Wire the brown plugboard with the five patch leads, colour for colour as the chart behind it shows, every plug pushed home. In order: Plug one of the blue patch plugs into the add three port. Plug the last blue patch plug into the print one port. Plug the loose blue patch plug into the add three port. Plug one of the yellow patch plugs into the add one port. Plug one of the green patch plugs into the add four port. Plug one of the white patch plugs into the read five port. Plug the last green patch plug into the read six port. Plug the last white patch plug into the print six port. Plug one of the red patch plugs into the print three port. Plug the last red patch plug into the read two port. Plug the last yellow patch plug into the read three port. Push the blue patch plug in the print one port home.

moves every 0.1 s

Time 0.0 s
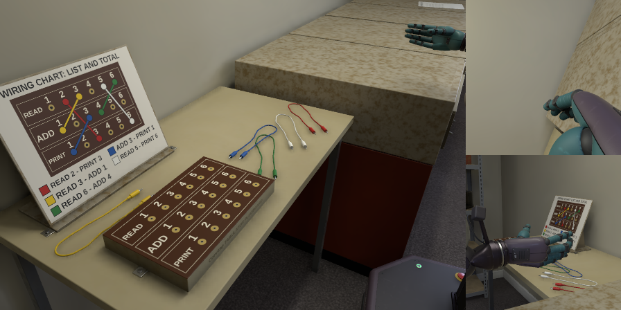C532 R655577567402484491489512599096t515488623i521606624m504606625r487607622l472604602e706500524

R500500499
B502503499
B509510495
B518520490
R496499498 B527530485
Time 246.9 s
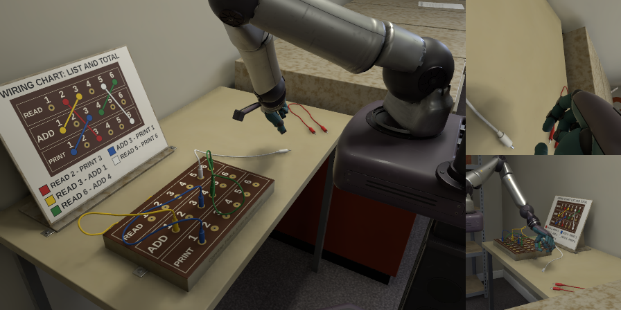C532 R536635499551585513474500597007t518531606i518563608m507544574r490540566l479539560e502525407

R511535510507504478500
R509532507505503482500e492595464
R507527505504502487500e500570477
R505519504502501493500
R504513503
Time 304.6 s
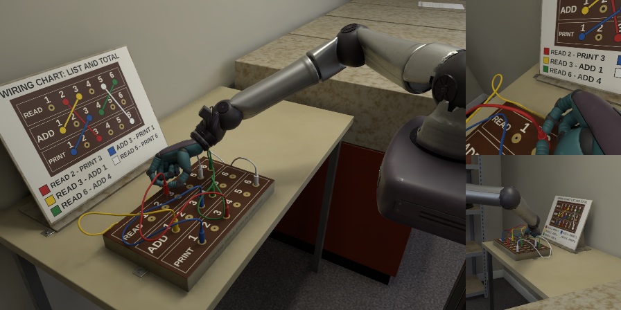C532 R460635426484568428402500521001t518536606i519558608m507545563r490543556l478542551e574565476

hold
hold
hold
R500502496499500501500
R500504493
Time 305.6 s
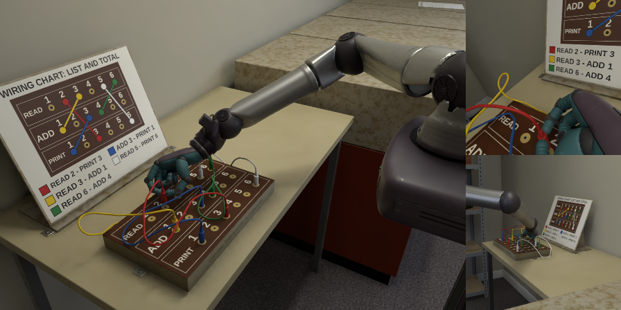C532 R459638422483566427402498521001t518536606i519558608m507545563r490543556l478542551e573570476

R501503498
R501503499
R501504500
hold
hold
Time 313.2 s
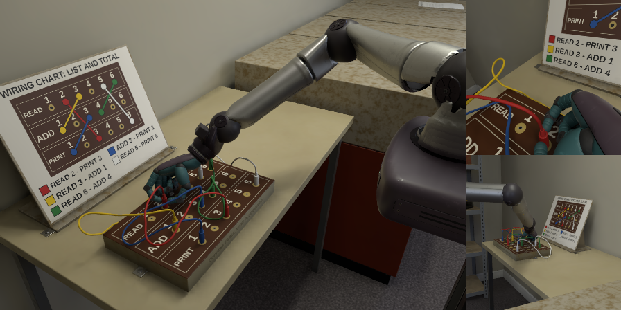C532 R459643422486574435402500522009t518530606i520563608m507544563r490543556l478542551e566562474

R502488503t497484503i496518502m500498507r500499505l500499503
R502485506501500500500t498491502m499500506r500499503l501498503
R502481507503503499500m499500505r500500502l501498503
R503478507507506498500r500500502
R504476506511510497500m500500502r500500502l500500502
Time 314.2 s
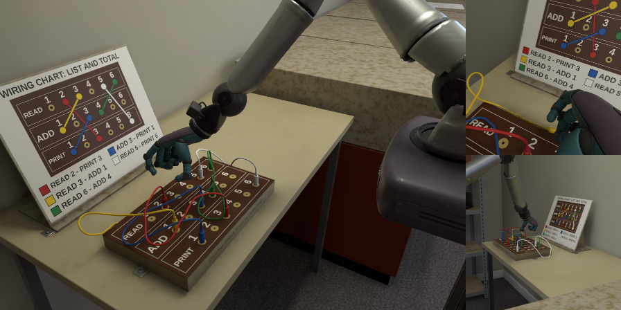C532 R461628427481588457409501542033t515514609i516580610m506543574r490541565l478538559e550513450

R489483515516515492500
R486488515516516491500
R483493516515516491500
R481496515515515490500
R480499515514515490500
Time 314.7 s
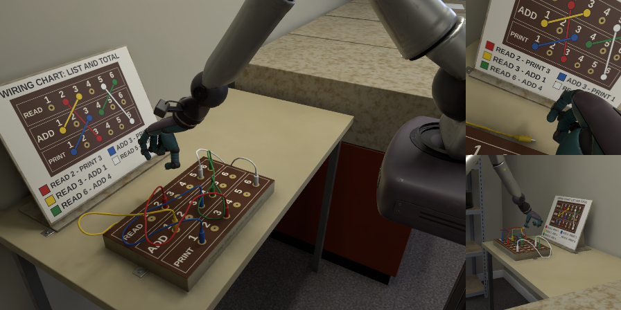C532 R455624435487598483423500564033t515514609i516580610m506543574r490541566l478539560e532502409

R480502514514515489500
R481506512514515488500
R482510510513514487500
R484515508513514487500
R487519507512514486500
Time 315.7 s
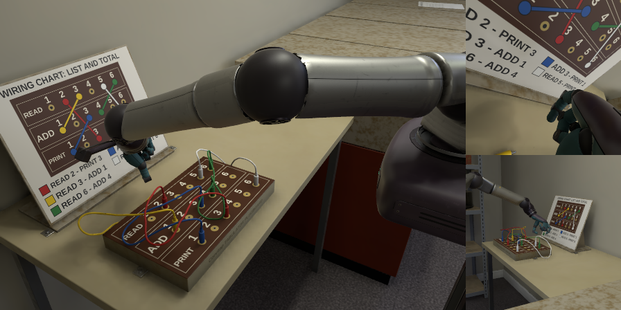C532 R444636444524596514456498590033t515514609i516580610m506543574r490541566l478539560e513551369

R499522502504509491500
R500518501502505495500
R501514501
R502510500
R501506500
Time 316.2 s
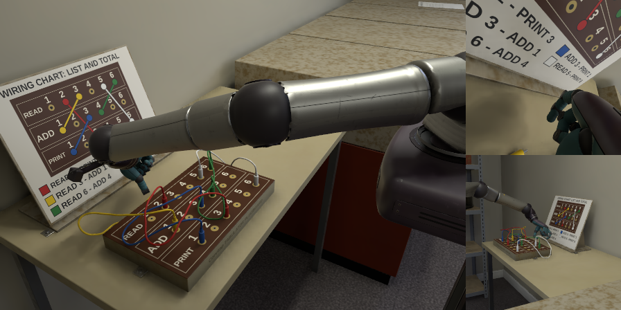C532 R443644445536592516465497594033t515514609i516580610m506543574r490541566l478539560e511562375

hold
hold
hold
hold
R501498503t500496508i499508513
R500498505t500491514i499510515
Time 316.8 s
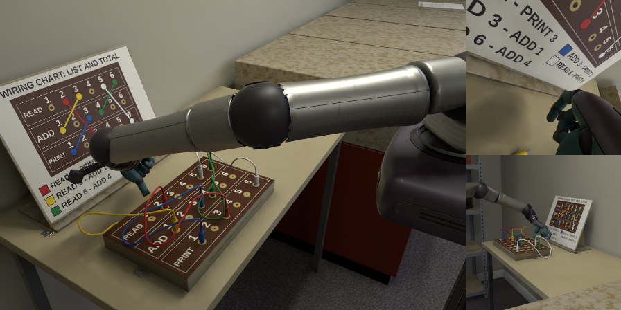C532 R443646445536592516465498594036t515512611i515583615m506543574r490541566l478539560e511563375

R499498507501501499500t499492513
R500499507502502499500t500496506
R501499505502503498500t503498502
R502500503501503498500t502499501
R503501501501503497500t501498500
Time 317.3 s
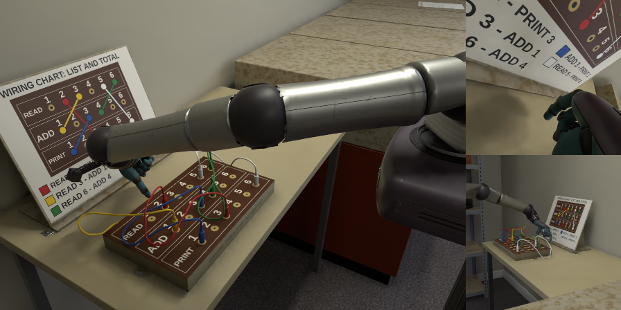C532 R443645447538591516468496595048t517504624i515591625m506543574r490541566l478539560e510565379

R504504501t498499500
R503507500501502498500
R503510499500501499500
R503512499
R503513500
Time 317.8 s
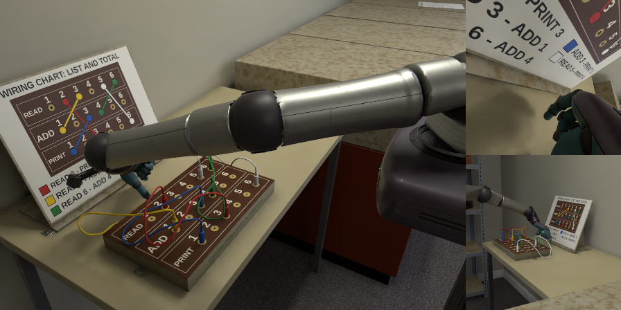C532 R444649447541590516470497595049t515503624i515591625m506543574r490541566l478539560e510569382

R501510501
R498506502
R492502504502497501500
R487499505504494502500
R482498506505492502500
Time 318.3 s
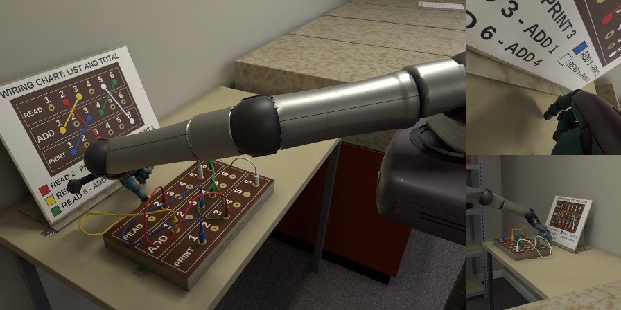C532 R441652448540590519467495594050t514502624i515591625m506543574r490541566l478539560e511573386

R480497506505491502500
R480498507504492502500
R482498506503493502500t502501500
R489499505502496502500t502501500
R495498503
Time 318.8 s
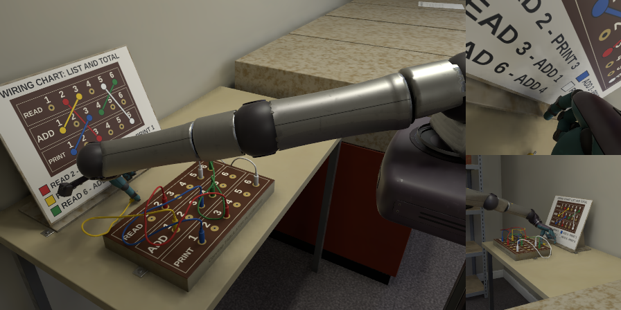C532 R432651451535589528457489590050t514502624i515591625m506543574r490541566l478539560e512579396

R501495500
R504490498t503502500
R505485497499498499500
R504483497498497497500t499500500
R503487499498497497500
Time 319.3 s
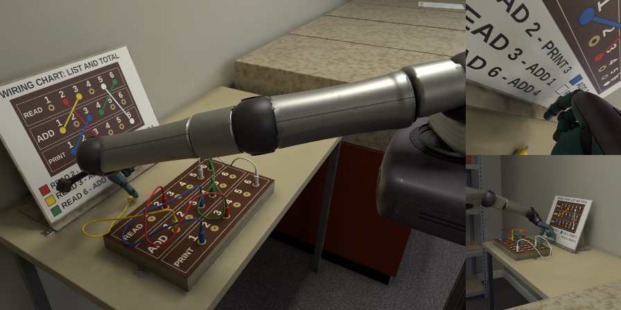C532 R432648451535589528456489589048t516504624i515591625m506543574r490541566l478539560e511574390

R502492500
hold
hold
hold
hold
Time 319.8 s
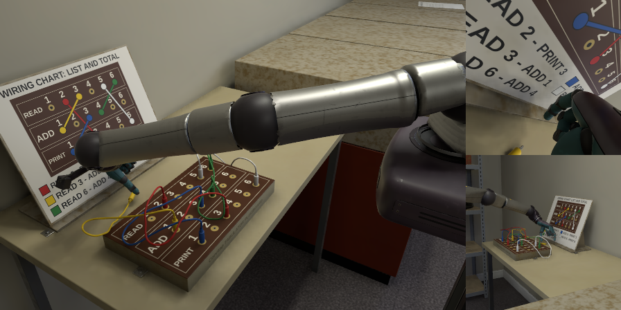C532 R433645450537589528454491588049t515503624i515591625m506543574r490541566l478539560e510573389

hold
hold
R503499501
hold
hold
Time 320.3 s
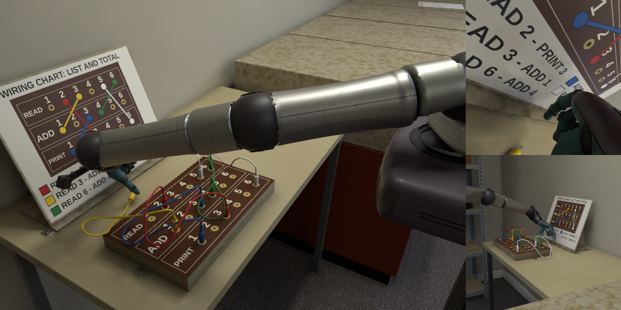C532 R433646451537589528454491588049t515503624i515591625m506543574r490541566l478539560e510572389

hold
R502498499500496500500t500502499i500497497
R502498499500492500500t501508493i501488483
R502497497500486500500t501512484i501488483
R504498496500483500500t501509484i502491488
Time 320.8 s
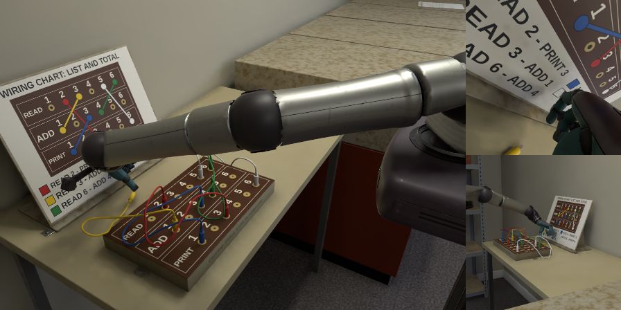C532 R433645450534589531445492583031t516514613i516577609m506543574r490541566l478539560e510569383

R504498495500480501500t501509489i502491497
R505498495500480501500t501510496i502488500
R504499495500479501500t501513499i501489500
R504499495500480500500i500495500
R504501495500480500500i500497500
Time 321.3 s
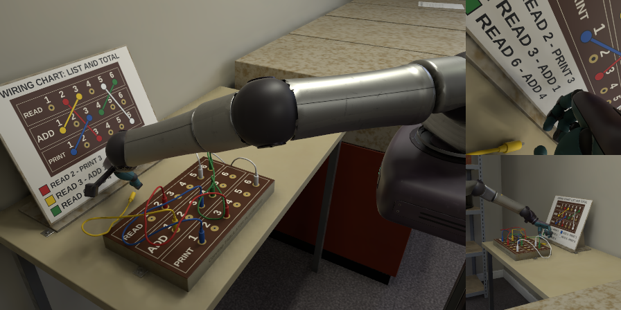C532 R434645448522589540422492562010t517529607i518564608m506543574r490541566l478539560e512560370

R504500495501480500500
R504501496500479500500t500497499i501495498m500500499l501500499
R504501495500479500500t500499500i500499500m500501500l501500500
R504502496501480499500t500500499i500498499
R503502496504481498500t500506498i500495498m500500498r500500498l500500498
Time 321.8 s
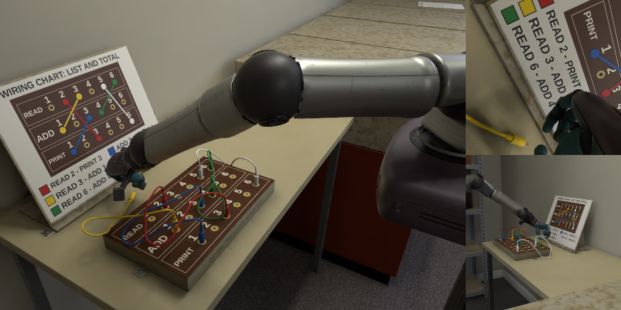C532 R434646446510588546407492535008t518529606i518561607m506544574r490541566l479539559e512550370

R503503495506484496500t500501500i500499500m500500501r500499500l500499500
R502503495508488495500t500501501i500503501m500500501l500500501
R502504496509493494500l500500501
R502504496509498494500r500500501
R501504497509500494500
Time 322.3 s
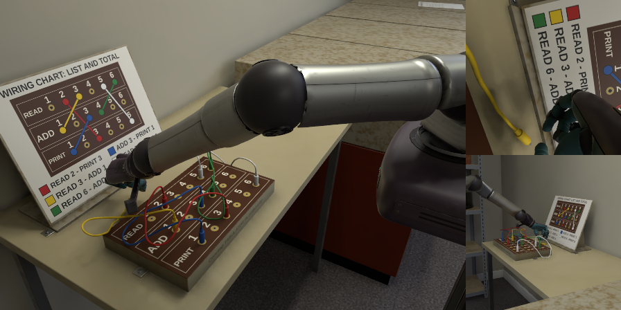C532 R435648445510581558402497521007t518531606i518563608m506544574r490540566l479539560e513553367

R501503496509501495500
R501502497508500496500
R501501498506500497500
hold
hold
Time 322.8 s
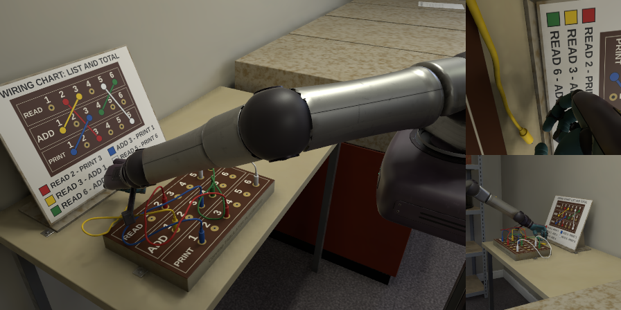C532 R435649444514575565402500521007t518531606i518563608m506544574r490540566l479539560e515560362

R501499500501500500500
hold
hold
R502504500
R502508501
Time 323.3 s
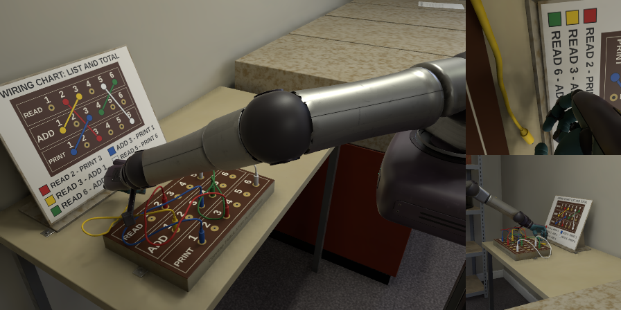C532 R435649444514574565402500521007t518531606i518563608m506544574r490540566l479539560e515561362

R502513501
R501513501
R501514501
R501512501
R501508500
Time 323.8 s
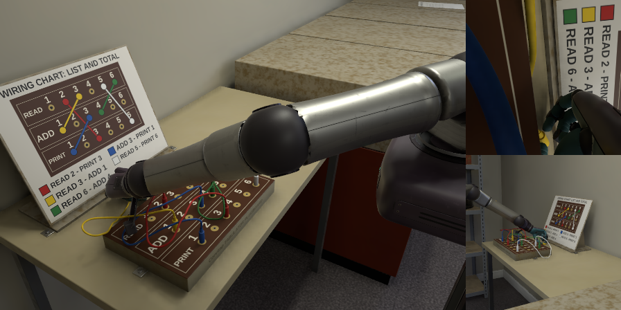C532 R435655444514574566402500521007t517531606i518563608m506544574r490540566l479539560e515566362

hold
R502501500
Ri499500500
hold
Rt500504501i500496501
R502503500
R502505500t501504500i501495500
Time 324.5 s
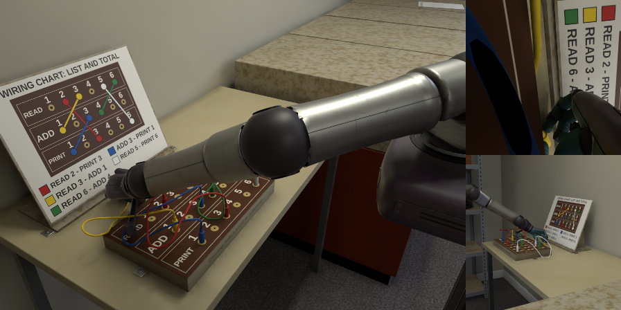C532 R434655444514574566402500521003t517535607i518561608m506543574r490540566l479539560e515567362

Ri501495500
R503506500i501495500
Rt500498499i500498499
Rt501503497i501494497m500500498r500501498l500500498
Rt501508495i502491495m500500497r500500497
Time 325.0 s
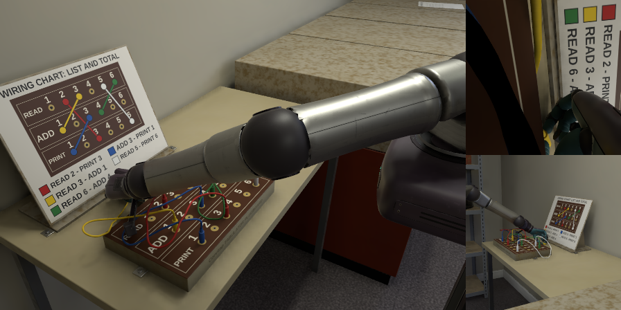C532 R434656444514574566402499521001t517536605i518559606m506543573r490540565l479539558e515568363

Rt502509496i502490496m500500497r500500497l501500497
Rt501509496i502490496m500500497r500500497
Rm500500497r500500497l501501497
Ri502489495m500500497r500500497
Rm500500497r500500497l500500498
R503503500m500500497r500500497l500500498
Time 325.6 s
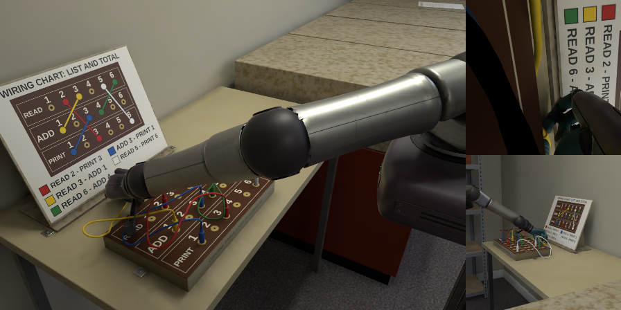C532 R434656444514574566402499521000t518536605i519559607m506544567r490540560l479540554e515568363

R503500500
R504496504m500500497r500501498l500501498
R505492509
R506484516
R505478522t501506497i501492496m500501499r499501499l500501499
